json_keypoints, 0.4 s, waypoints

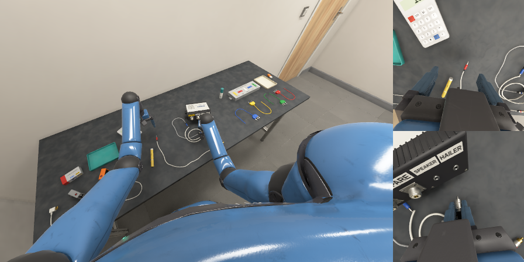R 609 -247 22, 39 -16 -91, -39 -92 0, 17. L 653 133 123, 0 0 -100, 14 -99 0, 94. Camera 99 -22 771, 55 -17 -82, -30 -95 0
{"right": {"points": [562.1, -227.8, 131.3, 615.9, -230.4, 22.5, 601.5, -264.2, 22.4]}, "left": {"points": [652.8, 133.3, 243.3, 660.4, 77.0, 123.2, 644.6, 189.9, 123.3]}}

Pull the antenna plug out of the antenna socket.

{"right": {"points": [562.3, -227.1, 129.5, 618.5, -224.0, 20.5, 598.7, -270.6, 20.8]}, "left": {"points": [652.8, 133.3, 243.3, 660.4, 77.0, 123.2, 644.6, 189.9, 123.4]}}
